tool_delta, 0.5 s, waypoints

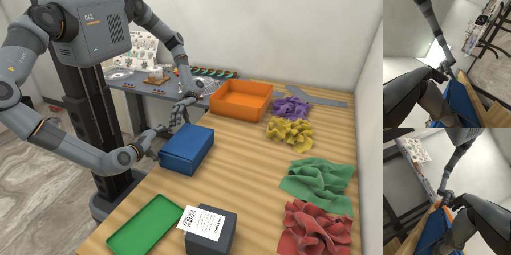R -143 555 715, 54 71 45, 12 -60 79, 96, tips 17 -9 122, 29 106 123, 6 107 124, -18 107 121. L -70 557 857, 0 73 -69, 55 57 61, 96, tips 16 14 122, 29 -102 125, 6 -107 125, -18 -107 121. Base. Camera 639, -2 55 83, 100 4 0

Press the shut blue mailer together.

R500503502500500500500t500502501i500499501m500500500r500500500 L500494505500500500493t501497501i501496498m500499500r500500500 B500500500
